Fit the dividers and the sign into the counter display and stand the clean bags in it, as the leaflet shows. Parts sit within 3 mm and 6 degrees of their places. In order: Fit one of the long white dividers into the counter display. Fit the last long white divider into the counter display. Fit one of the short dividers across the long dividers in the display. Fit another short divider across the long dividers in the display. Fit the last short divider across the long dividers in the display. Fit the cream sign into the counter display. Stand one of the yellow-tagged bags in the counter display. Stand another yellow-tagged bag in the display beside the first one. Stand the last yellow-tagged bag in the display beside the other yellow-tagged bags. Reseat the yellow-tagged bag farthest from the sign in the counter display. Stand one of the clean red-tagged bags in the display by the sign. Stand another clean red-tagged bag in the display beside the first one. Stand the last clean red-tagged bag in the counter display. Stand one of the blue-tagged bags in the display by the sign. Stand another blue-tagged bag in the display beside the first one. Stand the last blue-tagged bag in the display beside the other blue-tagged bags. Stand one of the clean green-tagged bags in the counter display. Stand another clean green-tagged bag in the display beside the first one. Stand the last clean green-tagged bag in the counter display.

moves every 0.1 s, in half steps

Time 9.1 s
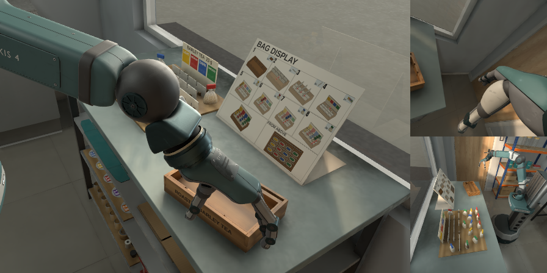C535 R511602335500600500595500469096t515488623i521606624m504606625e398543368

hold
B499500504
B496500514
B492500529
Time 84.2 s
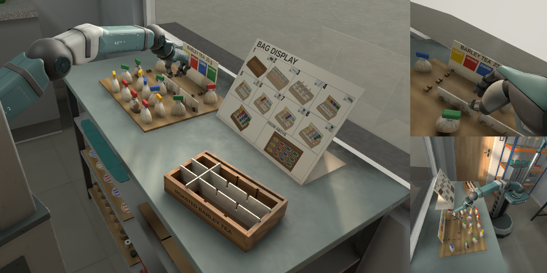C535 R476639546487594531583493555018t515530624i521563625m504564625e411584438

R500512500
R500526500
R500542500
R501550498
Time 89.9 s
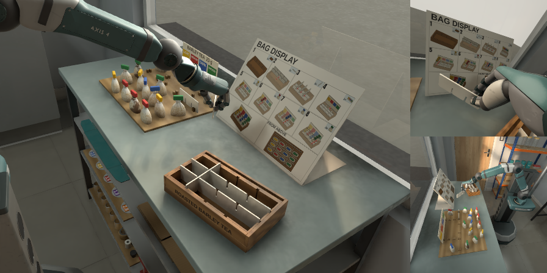C535 R512626465509592538599495488000t515538624i521553625m504552625e400549418

R501500498 B537497420
B537497422
B536497424
B534497428
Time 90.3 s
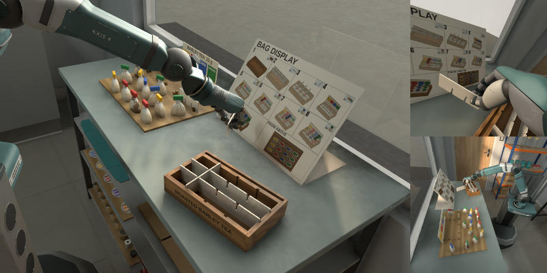C535 R522626443518592535594495465000t515538624i521553625m504552625e402549423

B532498434
B529498441
R500500500500500500500 B525498447
B521499455
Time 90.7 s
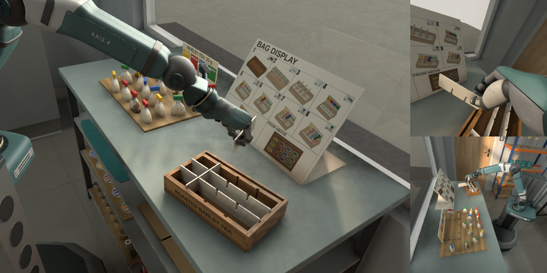C535 R525626425524592531586495449000t515538624i521553625m504552625e404549427

R500500500 B517499465
B512499473
R500500500 B507499483
R500500500
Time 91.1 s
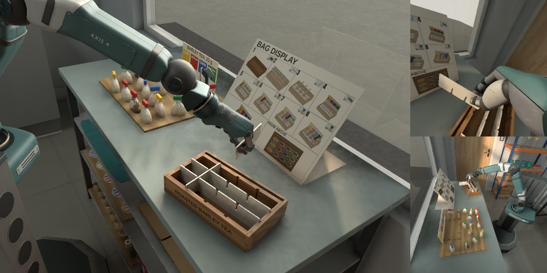C535 R526626419526592530582495444000t515538624i521553625m504552625e405549428

hold
hold
R499500497 B500500500
R491502485500502500500
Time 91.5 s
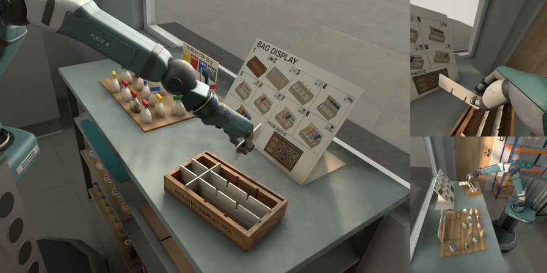C535 R525626419526592530582495444000t515538624i521553625m504552625e405549428

R479506467498506499500
R462510445498508499500
R449514429497510501500
R445514423497512501500
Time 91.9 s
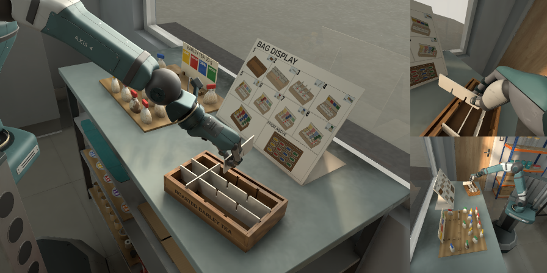C535 R517629406528592526578494438000t515538624i521553625m504552625e400546426

R444514427497512501500
R455512442497510501500
R467508460497506501500
R482504480
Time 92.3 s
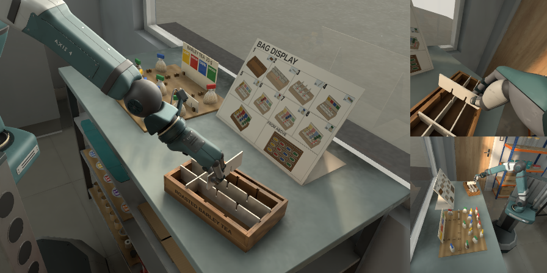C535 R508631396529593523575493434000t515538624i521553625m504552625e395544423

hold
hold
R501500498
R501502498
R500514500499500497500m500498500
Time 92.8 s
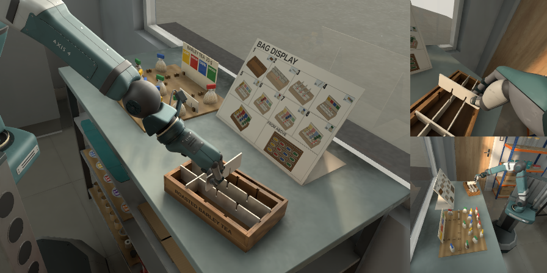C535 R508631395529593523575493434000t515538624i521553625m504552625e395544423

R500526500
R498532499499500497500
R501528498499500497500
R500522500499500497500
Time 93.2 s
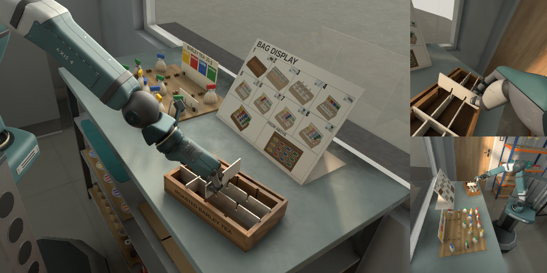C535 R508637395531593522574491434000t515538624i521553625m503552626e397545422

R500520500
R498516499
R498512499
R497508501
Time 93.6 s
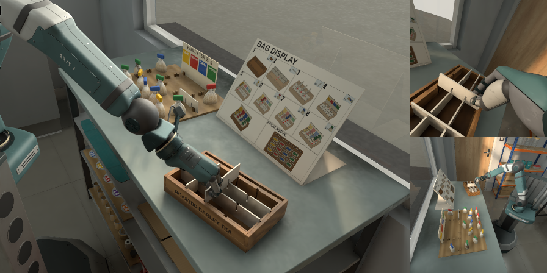C535 R508640395531592522574491434000t515538624i521553625m504552626e399546422

R499508502
R499506502
hold
hold
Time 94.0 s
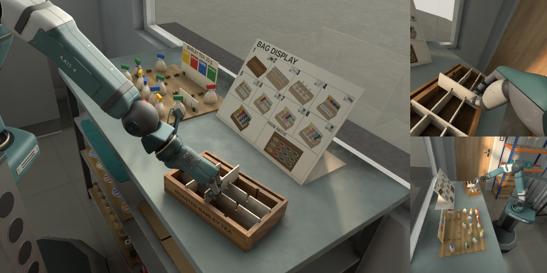C535 R508642395531592522574491434000t515538624i521553625m503552626e399546422

hold
R501496498500500504500
R503492497503500508500
R506490496502500510500
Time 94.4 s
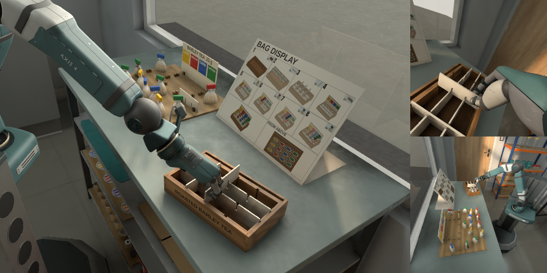C535 R508641395529593523575493434000t515538624i521553625m503552626e399546422

R504492495502500510500
R503496497503500508500
R500502500
R497508503
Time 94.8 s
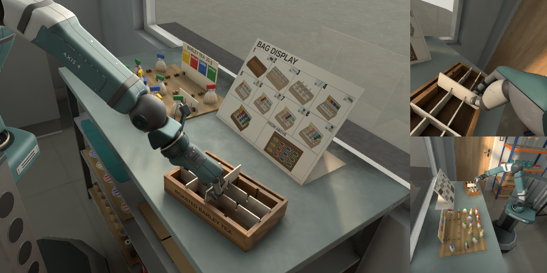C535 R508640394524594524575498434000t515538624i521553625m503552626e400547421

R496510505
R497506503
hold
hold
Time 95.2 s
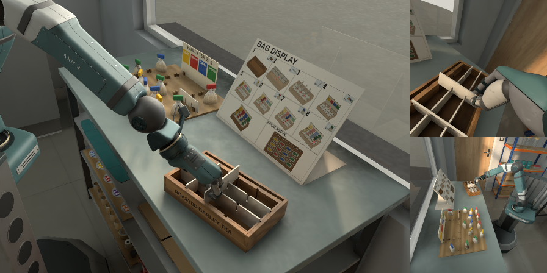C535 R508641395524594524575498434000t515538624i521552625m503552626e400547421

R500500500
R499504502
R497508503i500497499m501497498
R497510503
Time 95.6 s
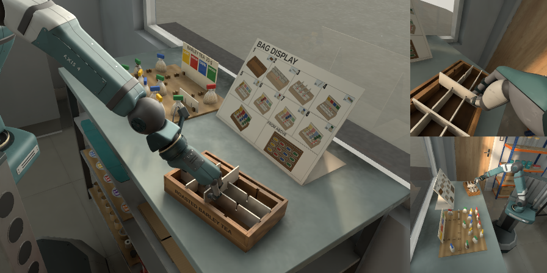C535 R508643395524594524575498434000t515538624i521552625m504552626e401547421

R499508502
R500508500
R501508498
R501510498
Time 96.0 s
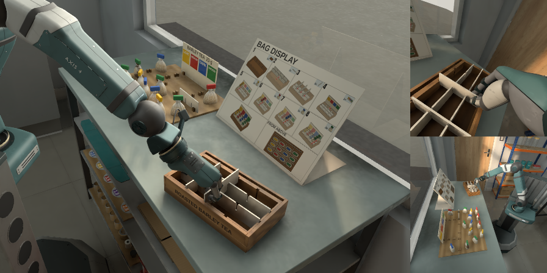C535 R508644395524594524575498434000t516538624i521553625m504552625e401547421

R501512498
R500512500
R500512500
R500512500
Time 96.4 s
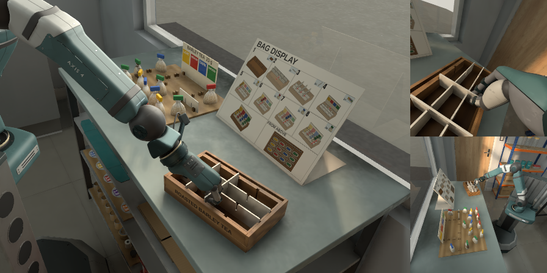C535 R508647395524594524575499434000t516538624i521553625m504552625e403548421

R500510500
R500506500
R500504500
hold
hold
R500500500
hold
hold
hold
R500500500
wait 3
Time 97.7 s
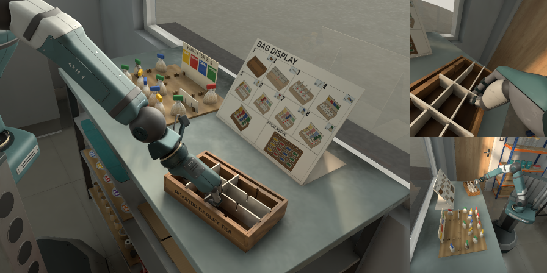C535 R508648395524594524575498434000t516538624i521553625m504552625e403549421

Rt500506498m500498499
Rt500502500i500499500m500499500
Rt500499500i500501500m500501500
Rt500497500i500503500m500503500
Rt500495500i500505500m500505500
Rt500493500i500508500m500510500
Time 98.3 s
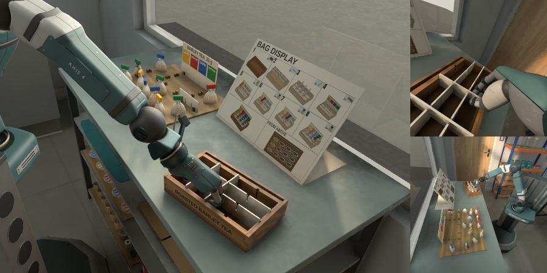C535 R508648395524594525575499434006t515534624i521556625m504555625e403549421

Rt500496500m500510500
Rt500499500m500509500
Rm500506500
R500488500m499500500
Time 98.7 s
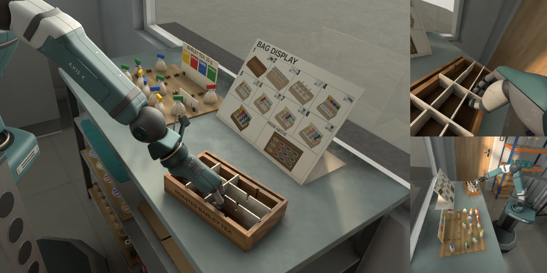C535 R508648395523594525575499434017t515532624i521562625m504566625e403549421

R500472500t500499500i500502500m500499500
R508456501500498500500m500498500
R520448504
R547444507498496499500
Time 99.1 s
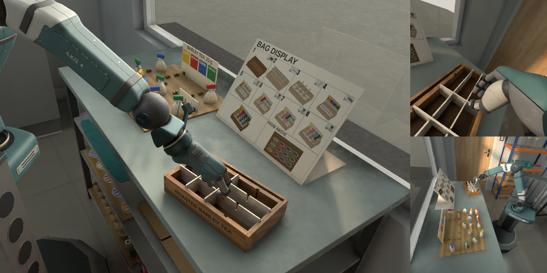C535 R510639396523594525575498434018t515531624i521563625m504564625e401547422

R574444509498492499500
R588446513498492499500
R591448516497492497500
R588446517497492497500
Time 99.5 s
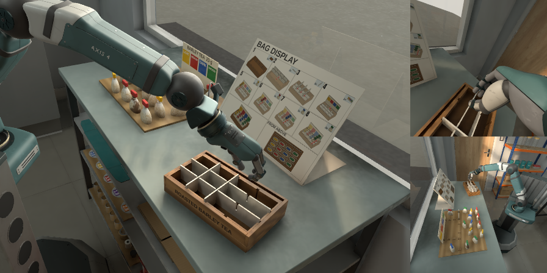C535 R530626398523594524580497440018t515531624i521563625m504564625e409553422

R586448518497492497500
R569460516499494497500
R547472511499496497500
R526484506
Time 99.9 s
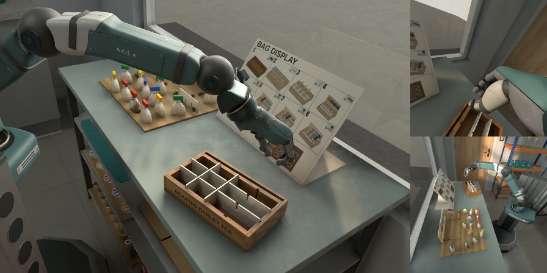C535 R543618401522594524582495443018t515531624i521563625m504564625e419562421

hold
R501498503
hold
hold
hold
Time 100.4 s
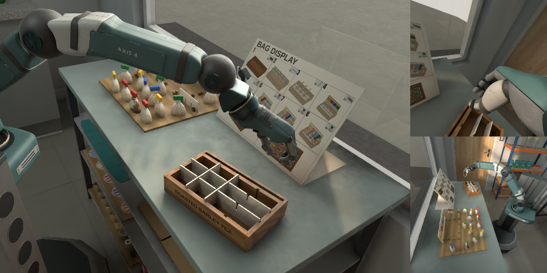C535 R543618401523594524582495443018t515531624i521563625m504564625e420563421

B499500501
B496500506
B491500515
B484500525
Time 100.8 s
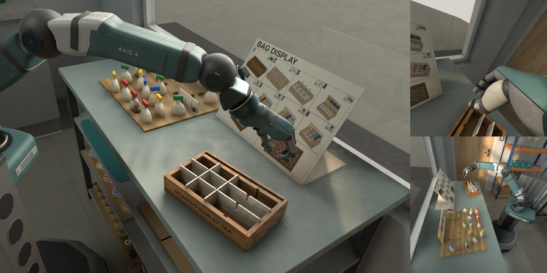C535 R544618405522594525584495445018t515531624i521563625m504564625e419563421

R500500500 B479499534
R500500500 B474499542
B469499548
R500500500 B464498555
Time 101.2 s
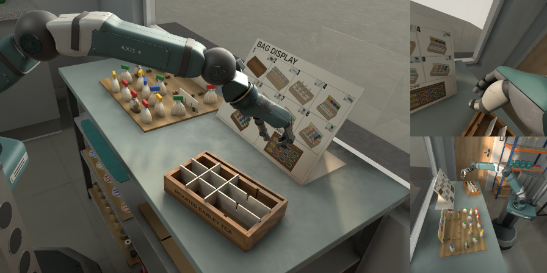C535 R544618416519594527589495455018t515531624i521563625m504564625e419563418

R500500500 B460498563
B457497568
R500500500 B454497573
B451497577
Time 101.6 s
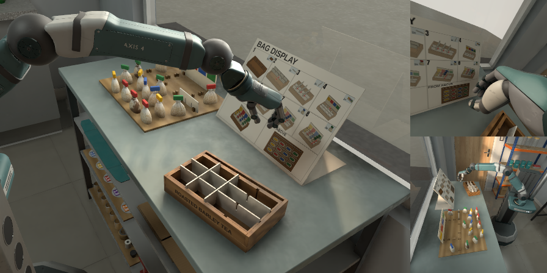C535 R540618438512594531597495477018t515531624i521563625m504564625e418563413

R499500502 B449496579
B448496582
B448496582
B448496582
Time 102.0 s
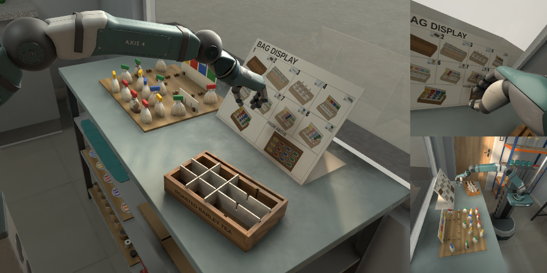C535 R531618461504594533600495501018t515531624i521563625m504564625e419563406

B449496581
B450496578
B452496575
B454497571
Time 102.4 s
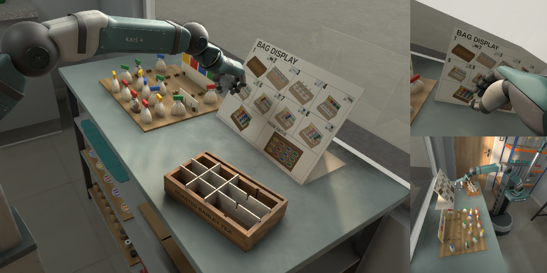C535 R517618480496594533597495525018t515531624i521563625m504564625e421563400

B458497565
R502500501 B462497560
R499500502 B466498553
B470498545
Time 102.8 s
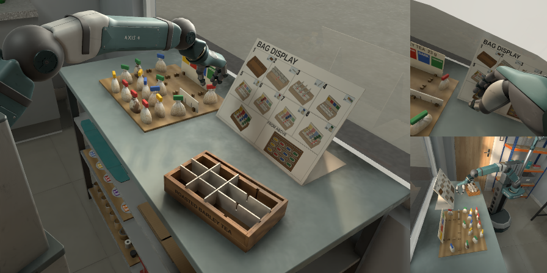C535 R505618491491594532591495541018t515531624i521563625m504564625e424563395

R501498498 B476498538
B481499529
R500500500 B487499519
B493499512
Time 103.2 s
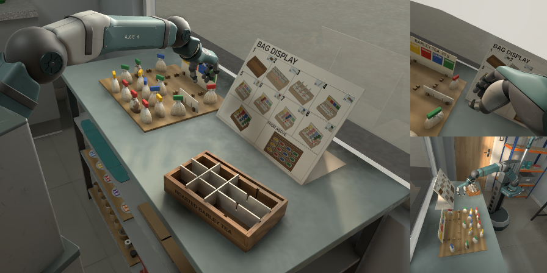C535 R499618495488594531588495548018t515531624i521563625m504564625e426563393

R500500500
hold
hold
R499512513500498500500 B500500500
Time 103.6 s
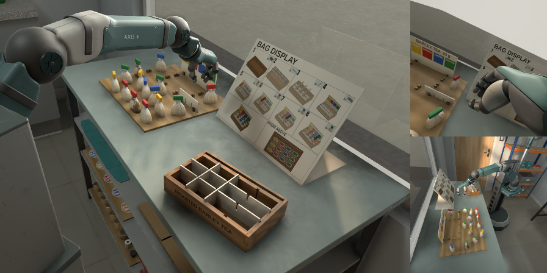C535 R499618495488594531587495548018t515531624i521563625m504564625e426563393

R497528529
R494548550500496500500
R494560562500494500500
R493568569500492500500
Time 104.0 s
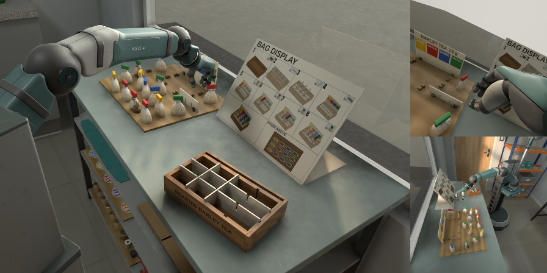C535 R498627504487594530586495551018t515531624i521563625m504564625e429573400

R492564566501492498500
R491550553
R492532536503496499500
R495516517
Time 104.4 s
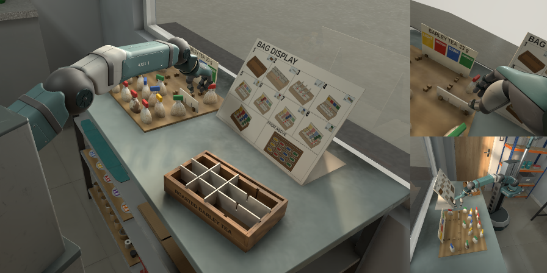C535 R496639516486594530583495555018t515531624i521563625m504564625e431588408

R498504504500500500500
R500500500
R500500500
hold
hold
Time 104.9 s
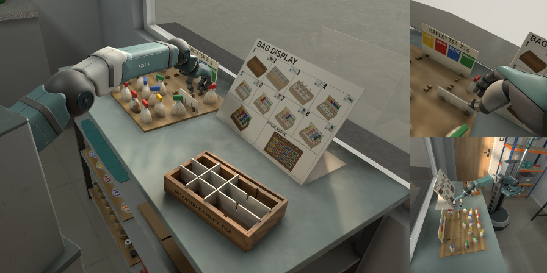C535 R496639516486594530583495555018t515531624i521563625m504564625e431590409

hold
R500512500
R500526500
R500542500
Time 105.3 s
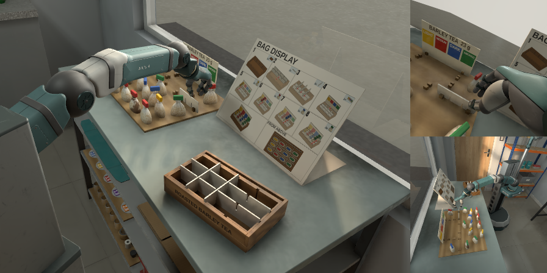C535 R496643516486594530583495555018t515531624i521563625m504564625e431590409

R502548501
R500542500
R500528500
R500514500
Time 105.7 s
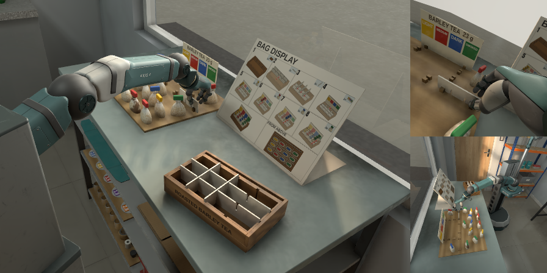C535 R496650516486594530583495555018t515531624i521563625m504564625e432592409

hold
hold
Rt500505500i500495500m500495500
hold
Rt500505500i500495500m500495500
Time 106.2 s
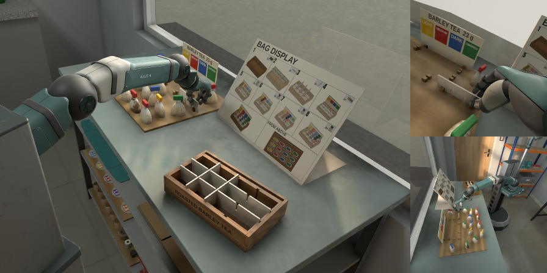C535 R496651516486594530583495555012t515534625i521560626m504560625e432592409

Rt500505500i500494500m500495500
Rt500505500i500495500m500495500
Rt500505500i500494500m500495500
Rt500505500i500495500m500495500
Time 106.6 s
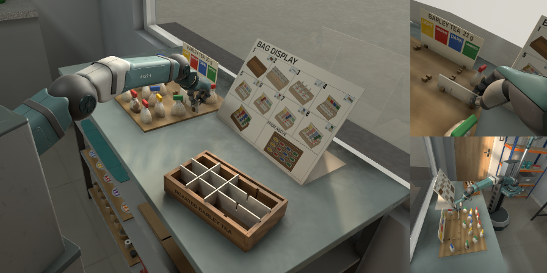C535 R496651516486594530583495555002t516538625i522555626m504555625e432592409

Rt500502499i499498499m500500499
Rt500506498i499496498m500500499
Rt500507497m500500499
Rt500508497i500495498m500497499
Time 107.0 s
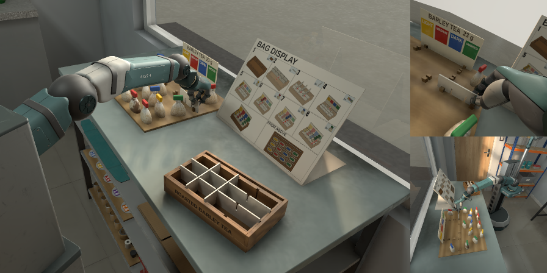C535 R496651516486594530583495555000t515539625i521554626m504554625e432592409

Rt500507498i500494498
hold
hold
R500482500
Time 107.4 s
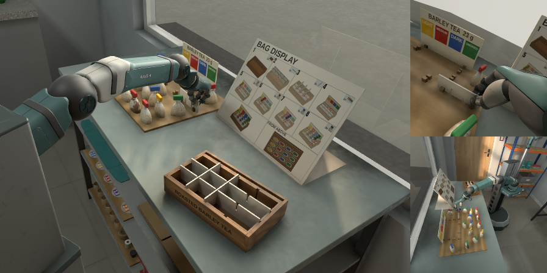C535 R496651516486594530583495555000t515539625i522553626m504554625e432592409

R499462497
R500446496
R504440486500502500500
R510448454502506501500
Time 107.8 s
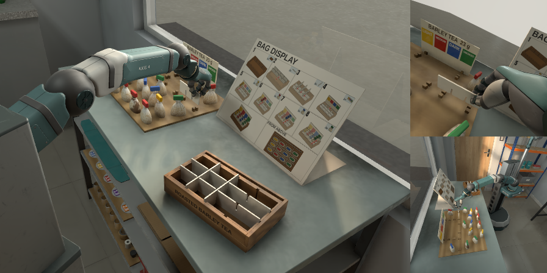C535 R497641515486594530584495555000t515539625i522553626m504554625e431588408

R514458419502510501500
R516466400501514503500
R515474396501514503500
R513476395501514503500
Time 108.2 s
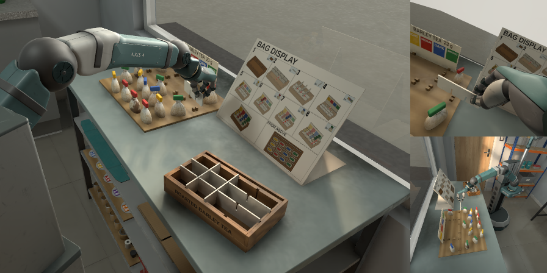C535 R500633496488594533588495546000t515539625i522553626m504554625e428566395

R510474394501514503500
R506474396501514503500
R504478402501514503500
R504482424501510503500
